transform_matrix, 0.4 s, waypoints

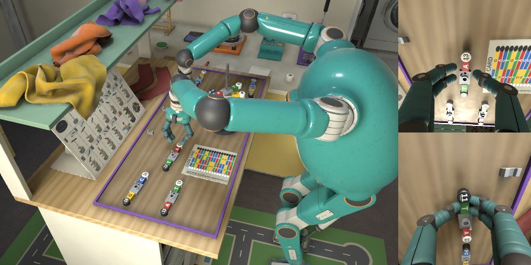R 614 -100 27, 5 -9 -99, 100 4 5, 14, tips 0 -15 145, 12 16 147, -12 15 147. L 547 173 65, 6 8 -100, -100 8 -5, 29, tips 0 24 146, 12 -22 147, -12 -23 147. Base. Camera 185 1049 930, 23 -72 -66, -95 -30 0
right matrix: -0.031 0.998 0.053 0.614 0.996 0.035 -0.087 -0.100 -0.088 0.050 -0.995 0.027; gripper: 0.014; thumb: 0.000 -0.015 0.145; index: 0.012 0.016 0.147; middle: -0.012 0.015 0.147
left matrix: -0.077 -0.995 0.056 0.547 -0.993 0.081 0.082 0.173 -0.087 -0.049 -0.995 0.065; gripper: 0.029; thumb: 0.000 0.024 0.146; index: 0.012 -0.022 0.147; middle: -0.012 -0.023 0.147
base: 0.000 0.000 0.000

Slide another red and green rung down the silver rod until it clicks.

right matrix: -0.031 0.998 0.053 0.614 0.996 0.035 -0.087 -0.100 -0.088 0.050 -0.995 0.034; gripper: 0.000; thumb: 0.000 0.007 0.134; index: 0.012 -0.003 0.139; middle: -0.012 -0.002 0.139
left index: 0.012 -0.023 0.147; middle: -0.012 -0.022 0.146
